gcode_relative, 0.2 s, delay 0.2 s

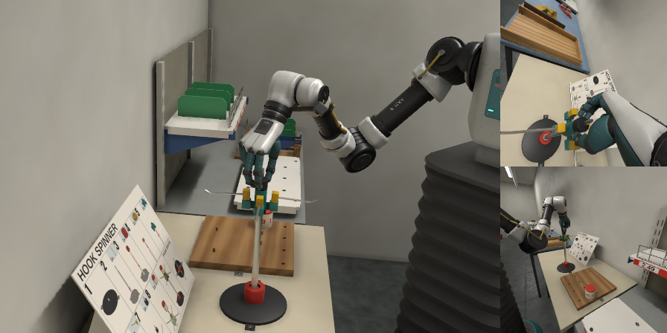R 496 -316 316, -2 -1 -100, 96 26 -2, 30, tips 15 24 124, 24 69 125, 6 69 125, -10 40 60, -22 40 54. Base. Camera 1223 509 764, -60 -72 -35, -78 62 6

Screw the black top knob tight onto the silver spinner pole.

G91 G1 X0.3 Y0.5 Z-0.5 A0.1 B-0.1 C21.6 S29.9
